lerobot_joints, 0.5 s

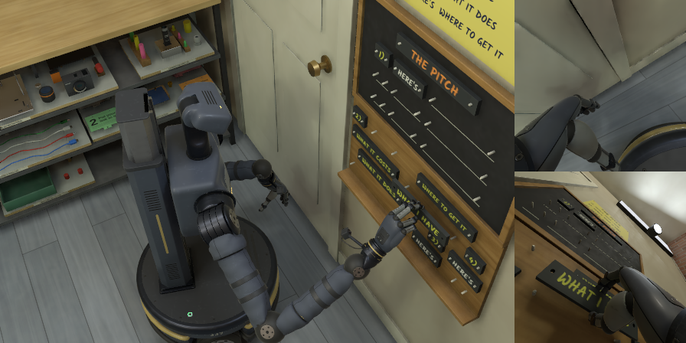R joints 22 49 3 107 19 4 39, 610 -361 851, 96 29 1, -1 -1 100, 38, tips 15 19 124, 24 72 125, 6 72 125, -10 43 55, -22 42 51. L joints -17 16 -21 132 -5 -100 47, 293 169 332, -32 -13 -94, -86 -36 35, 96, tips 15 12 123, 21 -106 124, 4 -106 125, -13 -107 122, -28 -104 102. Torso joints 272. Base. Camera 72 -1356 2207, 7 67 -73, 98 -17 -6
{"right_j1.pos": 22.1, "right_j2.pos": 48.8, "right_j3.pos": 2.6, "right_j4.pos": 106.7, "right_j5.pos": 18.7, "right_j6.pos": 4.4, "right_j7.pos": 39.2, "right_grip.pos": 40, "right_thumb_x.pos": 14.6, "right_thumb_y.pos": 19.2, "right_thumb_z.pos": 124.3, "right_index_x.pos": 23.6, "right_index_y.pos": 72.1, "right_index_z.pos": 125.2, "right_middle_x.pos": 6.3, "right_middle_y.pos": 72.4, "right_middle_z.pos": 125.4, "right_ring_x.pos": -9.7, "right_ring_y.pos": 43.3, "right_ring_z.pos": 55.4, "right_little_x.pos": -22.0, "right_little_y.pos": 42.0, "right_little_z.pos": 50.7, "left_j1.pos": -16.8, "left_j2.pos": 15.6, "left_j3.pos": -21.2, "left_j4.pos": 132.3, "left_j5.pos": -4.9, "left_j6.pos": -99.7, "left_j7.pos": 47.2, "left_grip.pos": 100, "left_thumb_x.pos": 15.0, "left_thumb_y.pos": 12.0, "left_thumb_z.pos": 123.1, "left_index_x.pos": 21.1, "left_index_y.pos": -105.7, "left_index_z.pos": 124.2, "left_middle_x.pos": 4.0, "left_middle_y.pos": -106.2, "left_middle_z.pos": 125.3, "left_ring_x.pos": -12.6, "left_ring_y.pos": -106.9, "left_ring_z.pos": 121.5, "left_little_x.pos": -28.2, "left_little_y.pos": -104.4, "left_little_z.pos": 102.2, "t1.pos": 272.1, "forward.pos": 0.0, "left.pos": 0.0, "turn_left.pos": 0.0}

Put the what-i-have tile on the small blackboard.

{"right_j1.pos": 43.7, "right_j2.pos": 59.7, "right_j3.pos": -8.6, "right_j4.pos": 103.0, "right_j5.pos": 25.5, "right_j6.pos": -4.6, "right_j7.pos": 45.0, "right_grip.pos": 24, "right_thumb_x.pos": 17.5, "right_thumb_y.pos": 50.1, "right_thumb_z.pos": 115.2, "right_index_x.pos": 22.1, "right_index_y.pos": 57.0, "right_index_z.pos": 121.4, "right_middle_x.pos": 5.7, "right_middle_y.pos": 57.2, "right_middle_z.pos": 120.4, "right_ring_x.pos": -9.8, "right_ring_y.pos": 43.6, "right_ring_z.pos": 55.3, "right_little_x.pos": -21.6, "right_little_y.pos": 42.0, "right_little_z.pos": 50.6, "left_j1.pos": -16.8, "left_j2.pos": 15.6, "left_j3.pos": -21.2, "left_j4.pos": 132.3, "left_j5.pos": -4.9, "left_j6.pos": -99.7, "left_j7.pos": 47.2, "left_grip.pos": 100, "left_thumb_x.pos": 15.0, "left_thumb_y.pos": 12.0, "left_thumb_z.pos": 123.1, "left_index_x.pos": 21.1, "left_index_y.pos": -105.7, "left_index_z.pos": 124.2, "left_middle_x.pos": 4.0, "left_middle_y.pos": -106.2, "left_middle_z.pos": 125.3, "left_ring_x.pos": -12.6, "left_ring_y.pos": -106.9, "left_ring_z.pos": 121.5, "left_little_x.pos": -28.2, "left_little_y.pos": -104.4, "left_little_z.pos": 102.2, "t1.pos": 272.1, "forward.pos": 0.0, "left.pos": 0.0, "turn_left.pos": 0.0}
